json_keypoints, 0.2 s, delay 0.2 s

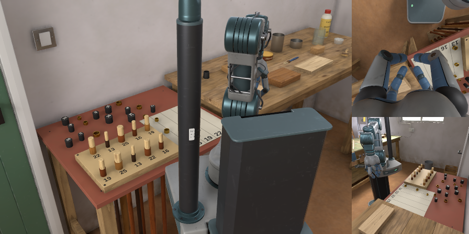R 380 -188 215, 0 0 -100, 71 71 0, 30, tips 0 -24 157, 25 0 158, 0 25 158, -25 0 158. Base. Camera -711 322 827, 84 -17 -51, -20 -98 -2
{"arm": {"points": [380.4, -188.8, 334.6, 362.5, -206.2, 214.5, 398.0, -170.7, 214.6], "thumb": [0.0, -24.3, 157.2], "index": [24.8, 0.0, 157.6], "middle": [0.0, 24.8, 157.6], "ring": [-24.8, 0.0, 157.6]}, "base": [0.0, 0.0, 0.000]}

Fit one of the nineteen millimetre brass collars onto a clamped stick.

{"arm": {"points": [380.4, -188.8, 334.6, 362.6, -206.1, 214.5, 398.0, -170.8, 214.6], "thumb": [0.0, -24.3, 157.0], "index": [24.5, 0.0, 157.0], "middle": [0.0, 24.5, 157.1], "ring": [-24.5, 0.0, 157.1]}, "base": [49.1, 5.3, 0.223]}
